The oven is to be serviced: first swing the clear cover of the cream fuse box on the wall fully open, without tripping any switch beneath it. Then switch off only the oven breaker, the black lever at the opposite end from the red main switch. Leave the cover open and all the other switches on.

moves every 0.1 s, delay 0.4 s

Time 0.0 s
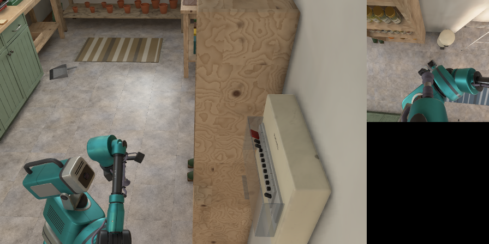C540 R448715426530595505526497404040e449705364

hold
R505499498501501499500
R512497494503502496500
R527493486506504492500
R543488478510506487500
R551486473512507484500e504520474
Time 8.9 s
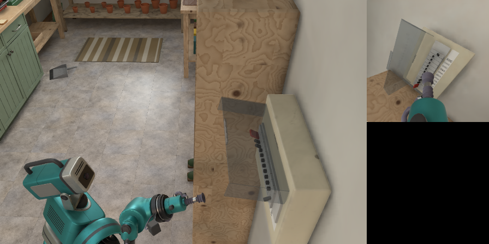C540 R508664374591459498530570435040e459740336

hold
hold
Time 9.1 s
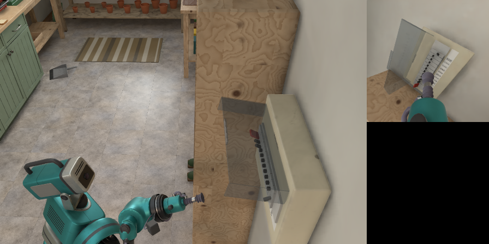C540 R508664374591459498530570435040e459740336

hold
hold
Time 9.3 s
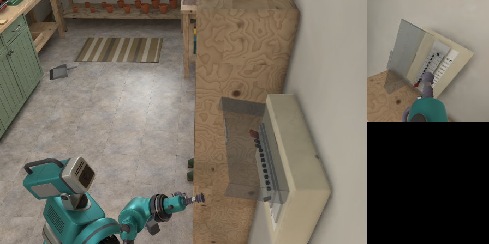C540 R508664374591459498530570435040e459740336

hold
hold
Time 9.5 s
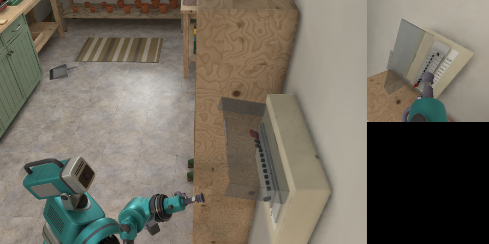C540 R508664374591459498530570435040e459740336

hold
hold
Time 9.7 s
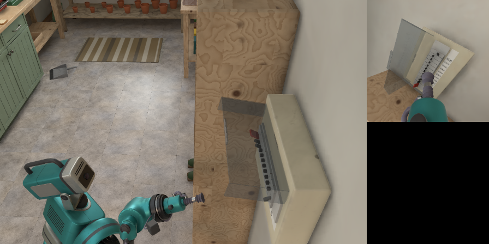C540 R508664374591459498530570435040e459740336

done
